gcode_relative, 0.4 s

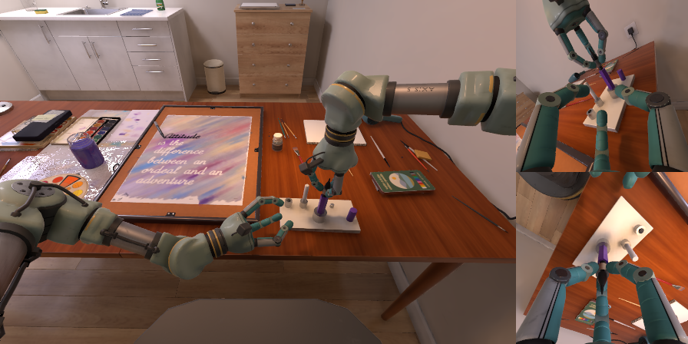R 513 -174 889, 1 -5 -100, 100 8 1, 13, tips 0 -14 146, 13 8 146, -13 7 147. L 459 -56 849, 45 -89 0, -89 -45 0, 44, tips 0 30 147, 26 -15 147, -26 -15 146. Base. Head 0 42. Camera 110 0 1310, 74 0 -67, 0 -100 0

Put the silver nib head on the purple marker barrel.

T1 G91 G1 X0.3 Y-0.3 Z-7.9 A0.0 B0.0 C0.0 S0.0
